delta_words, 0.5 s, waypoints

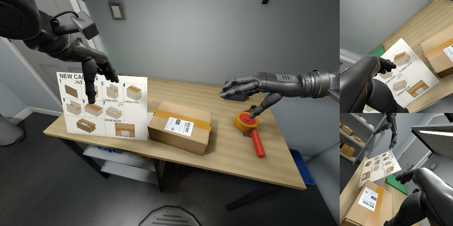R 208 262 288, -47 86 18, -81 -50 31, 96, tips 15 -13 123, 24 105 124, 6 107 126, -10 40 66, -22 39 60. L -193 219 315, -2 100 -7, -21 -7 -98, 96, tips 15 12 123, 21 -104 125, 4 -106 126, -12 -107 121, -27 -103 103. Base. Head 4 43. Camera 550, 0 72 69, 100 0 0

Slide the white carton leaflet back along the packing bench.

done
